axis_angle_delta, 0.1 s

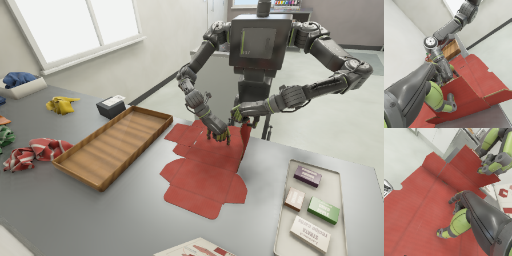R 528 -59 876, 0 -1 -100, 8 100 -1, 53, tips 15 1 125, 15 95 125, 6 43 73, -10 41 64, -22 40 58. L 514 31 979, 2 -31 -95, -7 95 -31, 27, tips 16 -18 106, 16 -75 108, 6 -44 74, -10 -40 66, -21 -39 59. Base. Camera 1168 131 1450, -71 -36 -60, -41 91 -6

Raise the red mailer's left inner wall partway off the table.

right position: 0.0 -0.5 0.3; rotation: -0.90 0.43 -0.11 1.3; gripper: 5.4; thumb: 0.0 -0.2 0.0; index: 0.0 -0.2 0.1; middle: 0.0 0.0 0.0; ring: 0.0 0.0 -0.1; little: 0.1 0.0 -0.1
left position: 0.1 4.4 -0.7; rotation: -0.81 0.16 0.56 0.4; gripper: 2.5; thumb: 0.0 -0.2 0.0; index: 0.0 0.0 0.0; middle: 0.0 0.1 0.0; ring: 0.0 0.0 0.0; little: 0.0 0.0 0.0
base: 0.0 0.0 0.0
